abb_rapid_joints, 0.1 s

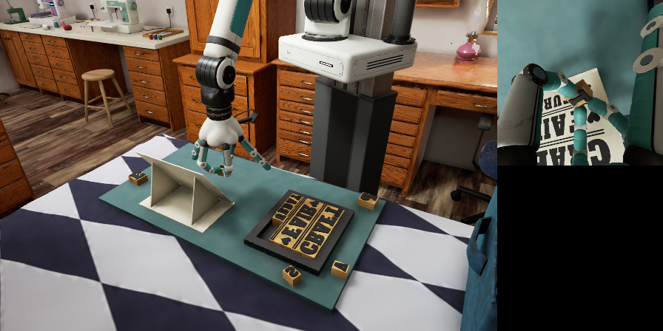R joints -21 42 107 0 31 -18, 532 182 104, 0 -1 -100, 77 64 0, 22, tips 0 -19 133, 105 -34 136, 11 15 133, -11 15 133, -100 -33 139. Torso joints 741. Base. Camera 847 866 567, -42 -74 -52, -86 51 -4
MoveAbsJ [-21.2,42.0,107.3,-0.5,30.7,-18.4], vmax, fine, tool0;
g_MoveTo 21.6;
Set_thumb [0.0,-19.2,132.7];
Set_index [105.4,-34.0,136.0];
Set_middle [10.5,15.3,133.1];
Set_ring [-10.7,15.2,132.9];
Set_little [-99.7,-32.5,138.7];
Set_torso [741.4];
Set_base [0.0,0.0,0.0];

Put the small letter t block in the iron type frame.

MoveAbsJ [-27.3,44.2,106.3,0.4,29.5,-1.6], vmax, fine, tool0;
g_MoveTo 6.7;
Set_thumb [0.0,-16.2,131.0];
Set_index [105.1,-33.8,136.2];
Set_middle [10.4,12.5,131.8];
Set_ring [-10.4,11.6,131.0];
Set_little [-99.2,-32.4,139.0];
